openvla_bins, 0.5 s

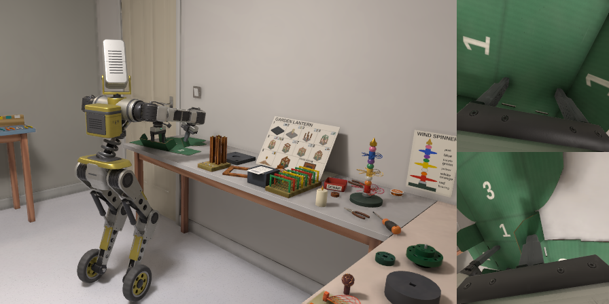R -289 -84 2594, -32 85 42, 77 50 -41, 0. L -477 -56 2605, -3 97 25, -51 20 -84, 94. Base. Camera 620, 4 -97 -25

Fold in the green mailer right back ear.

111 141 143 111 134 102 1 128 128 128 128 128 128 217 128 128 128
